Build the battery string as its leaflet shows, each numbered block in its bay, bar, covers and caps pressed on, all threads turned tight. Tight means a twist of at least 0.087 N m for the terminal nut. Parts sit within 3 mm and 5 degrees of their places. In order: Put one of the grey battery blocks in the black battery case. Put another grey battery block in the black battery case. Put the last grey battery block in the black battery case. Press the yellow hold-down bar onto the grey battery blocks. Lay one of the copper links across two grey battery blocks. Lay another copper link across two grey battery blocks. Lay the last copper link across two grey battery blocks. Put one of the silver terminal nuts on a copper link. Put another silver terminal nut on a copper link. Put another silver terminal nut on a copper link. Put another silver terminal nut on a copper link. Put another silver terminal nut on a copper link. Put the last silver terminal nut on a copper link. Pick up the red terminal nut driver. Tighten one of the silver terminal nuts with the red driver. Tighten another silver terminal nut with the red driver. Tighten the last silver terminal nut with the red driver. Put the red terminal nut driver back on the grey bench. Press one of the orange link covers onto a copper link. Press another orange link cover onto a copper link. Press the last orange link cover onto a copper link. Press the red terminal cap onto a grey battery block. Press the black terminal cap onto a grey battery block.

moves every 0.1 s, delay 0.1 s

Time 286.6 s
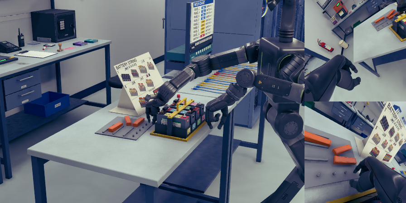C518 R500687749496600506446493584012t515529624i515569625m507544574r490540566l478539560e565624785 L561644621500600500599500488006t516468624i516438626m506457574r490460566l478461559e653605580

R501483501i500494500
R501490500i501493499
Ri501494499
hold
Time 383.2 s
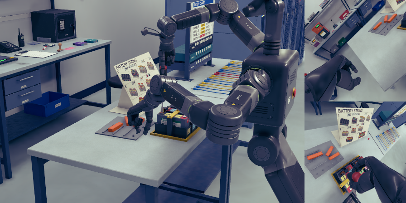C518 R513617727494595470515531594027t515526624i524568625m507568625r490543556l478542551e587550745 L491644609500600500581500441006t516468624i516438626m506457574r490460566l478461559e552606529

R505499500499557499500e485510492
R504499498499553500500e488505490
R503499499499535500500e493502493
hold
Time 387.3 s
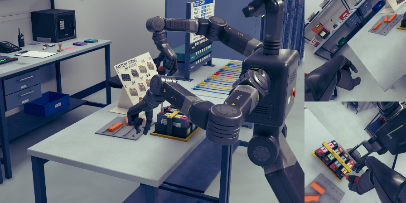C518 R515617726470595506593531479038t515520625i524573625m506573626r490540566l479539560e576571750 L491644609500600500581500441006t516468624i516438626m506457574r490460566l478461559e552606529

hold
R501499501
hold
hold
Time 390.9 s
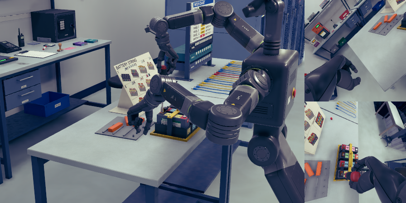C518 R514618727474595483579531552027t515526624i524568625m507568625r490543556l478542551e581553740 L491644609500600500581500441006t516468624i516438626m506457574r490460566l478461559e552606529

hold
hold
hold
R501498501
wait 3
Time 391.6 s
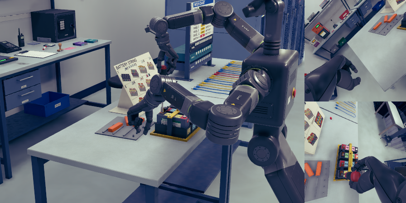C518 R514617727474595483579531552027t515526624i524568625m506568625r490543556l478542551e581553740 L491644609500600500581500441006t516468624i516438626m506457574r490460566l478461559e552606529

R501499501500494500500t500505499i500497499m500498499
R501499502500486500500t500501500i500499500m500499500
R500499502500469500500t500499500i500501500m500501500
R499498502500453501500t500498500i500502500m500502500e509497510
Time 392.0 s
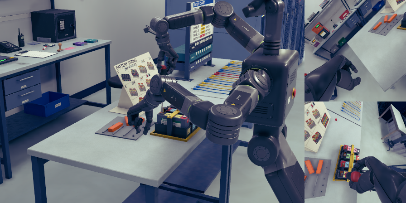C518 R514617727477595479571531563028t515525624i524569625m506569625r490543556l478542551e581553741 L491644609500600500581500441006t516468624i516438626m506457574r490460566l478461559e552606529

R498499502500445501500t500498500i500502500m500503500
R498499501500443501500t500497500i500503500m500503500
R498500500500443500500t500497500m500503500r500499501l500500501e512503517
R497499499500444500500t500497500r500498504l500498503
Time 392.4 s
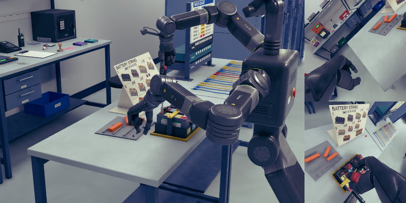C518 R513617727499595469504531595034t515523624i524572625m506572625r490543556l478542551e586554747 L491644609500600500581500441006t516468624i516438626m506457574r490460566l478461559e552606529

R497498498500443500500i500501500r500499503l500499503
R498499498500443501500m501500500r500497504l501499504e511512521
R499499498500443501500r500499505l500500503
R500499498500443501500l501498503
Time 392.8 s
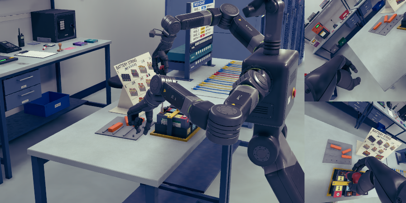C518 R513617727522595478433531567038t515521624i524573625m506573625r490540561l478541555e590557755 L491644609500600500581500441006t516468624i516438626m506457574r490460566l478461559e552606529

R501500498500443500500r500501503l501498503e504518516
R501499497500443500500r500500502l501499503
R502499497500444501500r500500502
R503500498500443501500e494521507
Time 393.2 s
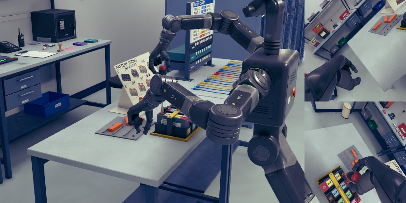C518 R513617726531595501405531496038t515520624i524573625m507573625r490540565l479539559e592565762 L491644609500600500581500441006t516468624i516438626m506457574r490460566l478461559e552606529

R503499498500442501500
R504499498500443500500
R505500499500443500500e486515495
R505500500500443500500e484512491
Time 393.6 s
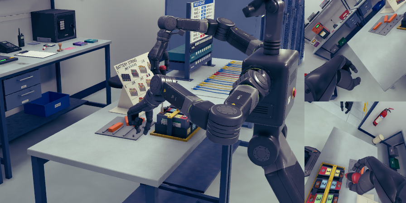C518 R514617726520595524439531427038t515520624i524573625m507573625r490540566l479539559e588574763 L491644609500600500581500441006t516468624i516438626m506457574r490460566l478461559e552606529

R505499500500443500500e483509488
R505499501500443500500
R505499502500443501500
R505500503500443500500e485504485
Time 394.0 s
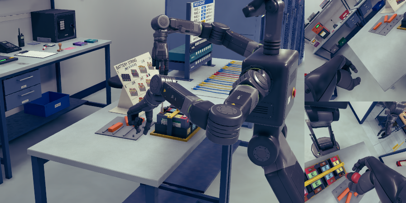C518 R514617726496595530513531406038t515520624i524573625m507573625r490540566l479539559e581578759 L491644609500600500581500441006t516468624i516438626m506457574r490460566l478461559e552606529

R504500503501443500500e487498484
R503499503501443500500e491486483
R503499504501443500500e497476484
R503498504500447500500e499481488
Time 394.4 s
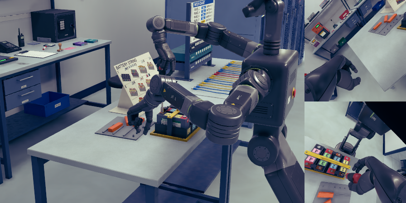C518 R514617726474595517578531446038t515520624i524573625m507573625r490540566l479539559e576577753 L491644609500600500581500441006t516468624i516438626m506457574r490460566l478461559e552606529

R503498503500466500500e499492494
hold
R501499501
hold
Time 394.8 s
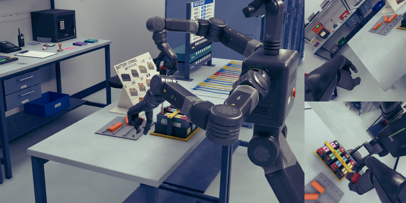C518 R515617727470595506593531481038t515520624i524573625m507573625r490540566l479539559e576572750 L491644609500600500581500441006t516468624i516438626m506457574r490460566l478461559e552606529

R501500500500501500500t500503500i500498500m500497500
R501499500500506500500t500509500i500492500m500492500e500496498
R501499499500514500500i500491500m500492500e503492498
R501499499500531500500t500504499i500499500m500499499
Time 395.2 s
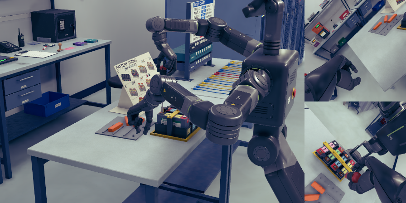C518 R514617727470595508592531476031t515524625i524569625m507570626r490540566l479539559e576572750 L491644609500600500581500441006t516468624i516438626m506457574r490460566l478461559e552606529

R501499498500547500500t500510497i499500499m499497498r500500497l500500498e506496505
R500499498499555500500t501515496i499498499m499495497l501500497
R499499498499557501500t501513497i499496499m500493498r500500497
R499499499500557501500t501512497i499493498m500490497r500500497l501501497
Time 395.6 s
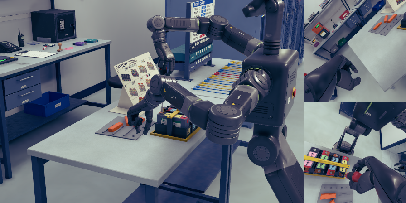C518 R514617726482595525557531424029t515526624i524569625m506571625r490540563l479539557e578570752 L491644609500600500581500441006t516468624i516438626m506457574r490460566l478461559e552606529

R498499499500557500500t501512497r500500497e516491511
R498499499499557500500i499494499l500500498
R497498500500557501500t500513497m500492498r500500497l500500498e519484508
R498498501500557501500
